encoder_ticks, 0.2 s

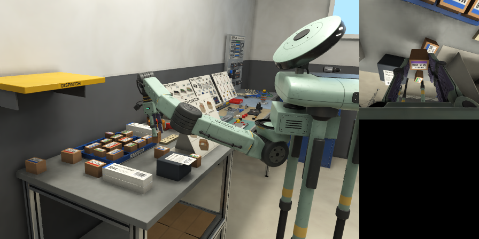R joints -27 110 80 77 62 111 -53, 721 -135 146, -21 1 -98, -6 -100 0, 41. Torso joints 593. Base. Camera 381 1099 553, 18 -95 -26, -98 -19 4
1741,3297,2956,2922,2757,3316,1442,41,593,0,0,2048

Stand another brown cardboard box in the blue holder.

1765,3294,2962,2889,2790,3338,1569,33,593,0,0,2048
